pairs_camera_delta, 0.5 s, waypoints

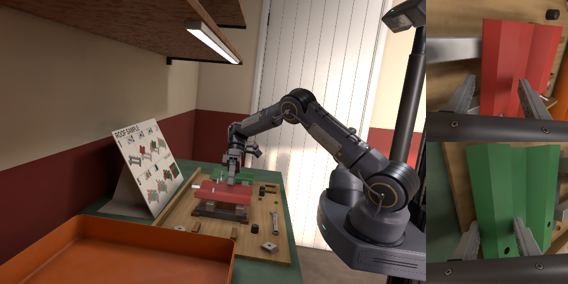R 91 139 1401, -17 87 -47, -7 -48 -87, 42. L 63 157 1113, -17 88 -45, -8 -47 -88, 57. Base. Camera 439, 9 -98 -19

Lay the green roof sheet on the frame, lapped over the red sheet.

R: position x=-1 y=-57 z=-50 grip=-10 | L: position x=-1 y=-59 z=-12 rotation rx=+7.2 ry=-5.9 rz=-1.7 grip=-16 | base forward=+0 left=+0 turn_left=+0.0
